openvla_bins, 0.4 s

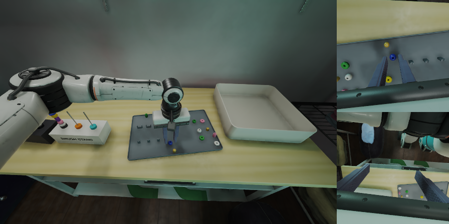R 292 95 117, 0 72 70, -99 -8 8, 128. L 9 123 542, 0 72 70, -99 10 -11, 29. Base. Camera 505, 0 -72 -70

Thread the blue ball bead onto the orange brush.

128 128 128 128 128 128 255 128 138 137 128 128 128 59 128 128 128
